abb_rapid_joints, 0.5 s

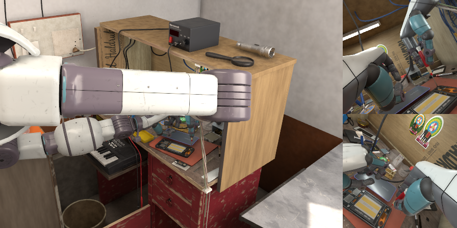R joints 100 28 -113 86 49 -32 59, 800 3 860, 4 7 -100, 88 47 7, 0, tips 21 44 153, 25 70 155, 9 56 79. L joints 25 15 -20 92 -18 -12 43, 793 99 829, 71 -25 -66, -67 5 -74, 0, tips 24 -45 133, 27 -72 135, 9 -54 93. Torso joints 524. Base. Camera -74 -853 1592, 58 66 -47, 76 -65 3
T_ROB_R: MoveAbsJ [99.7,28.3,-112.8,86.0,48.8,-31.9,58.6], vmax, fine, tool0;
T_ROB_R: g_MoveTo 0.0;
T_ROB_R: Set_thumb [21.5,43.9,152.8];
T_ROB_R: Set_index [24.6,70.0,154.9];
T_ROB_R: Set_middle [8.8,55.7,78.8];
T_ROB_L: MoveAbsJ [25.1,14.8,-19.9,92.1,-18.2,-11.6,42.5], vmax, fine, tool0;
T_ROB_L: g_MoveTo 0.0;
T_ROB_L: Set_thumb [24.1,-45.0,133.3];
T_ROB_L: Set_index [26.9,-71.7,135.5];
T_ROB_L: Set_middle [8.6,-54.3,92.9];
Set_torso [523.9];
Set_base [0.0,0.0,0.0];

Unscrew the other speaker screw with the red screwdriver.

T_ROB_R: MoveAbsJ [91.9,21.5,-101.9,86.9,33.6,-75.5,103.6], vmax, fine, tool0;
T_ROB_R: Set_thumb [23.3,56.9,148.9];
T_ROB_R: Set_index [26.3,55.8,150.0];
T_ROB_R: Set_middle [8.8,55.7,78.7];
T_ROB_L: MoveAbsJ [25.0,14.7,-19.9,92.0,-18.3,-11.5,42.5], vmax, fine, tool0;
T_ROB_L: Set_thumb [23.7,-44.6,133.5];
T_ROB_L: Set_index [26.7,-71.9,135.6];
T_ROB_L: Set_middle [8.3,-54.4,92.4];
Set_base [0.0,-0.1,0.0];
